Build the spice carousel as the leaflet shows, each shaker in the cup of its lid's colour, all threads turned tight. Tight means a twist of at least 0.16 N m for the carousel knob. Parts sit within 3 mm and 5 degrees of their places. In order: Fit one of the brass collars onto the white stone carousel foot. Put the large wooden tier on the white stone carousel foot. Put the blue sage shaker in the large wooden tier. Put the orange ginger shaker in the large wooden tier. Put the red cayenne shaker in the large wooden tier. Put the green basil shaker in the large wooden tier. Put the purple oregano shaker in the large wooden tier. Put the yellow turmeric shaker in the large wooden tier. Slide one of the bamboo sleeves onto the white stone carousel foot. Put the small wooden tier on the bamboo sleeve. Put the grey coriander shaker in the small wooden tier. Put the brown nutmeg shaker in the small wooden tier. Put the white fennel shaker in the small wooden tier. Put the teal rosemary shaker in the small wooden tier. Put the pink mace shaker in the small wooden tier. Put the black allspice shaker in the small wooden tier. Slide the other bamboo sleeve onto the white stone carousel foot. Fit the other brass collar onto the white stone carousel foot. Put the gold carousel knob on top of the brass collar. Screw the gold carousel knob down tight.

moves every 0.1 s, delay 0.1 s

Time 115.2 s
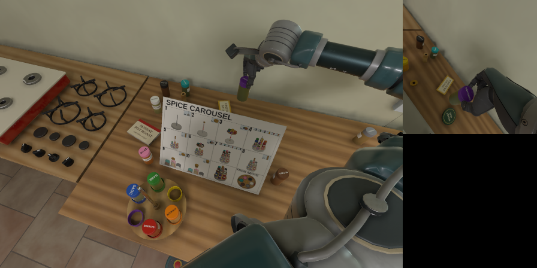C558 R535607374501600501492500600023t515520624i515571625m506545563r490542556l478542550e604552301 E471557

R459472472500492500500
R458475471499492500500
R457479469499492500500
R455483468500492500500
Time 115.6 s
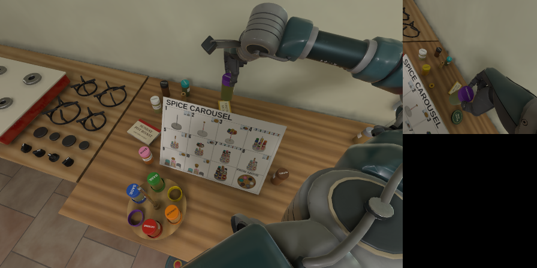C558 R518596363502600501481500598023t515520624i515571625m506545563r490542556l478542551e600553308 E471557

R454489468500492500500
R454493467500492500500e473494527
R454500467500492500500e470491527
R455505467500491500500e467498525
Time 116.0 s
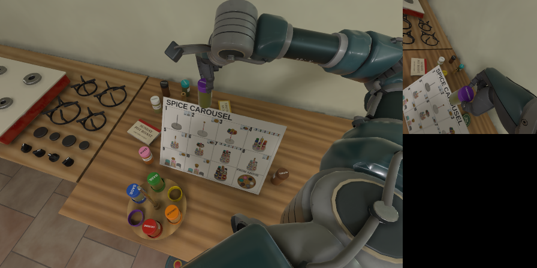C558 R499591350502600501469500595023t515520624i515571625m506545563r490542556l478542550e588553319 E471557

R455511467499491501500e464506524
R456514467499492501500e459507523
R458517466499492501500
R459518465500492501500t500519496r500501500
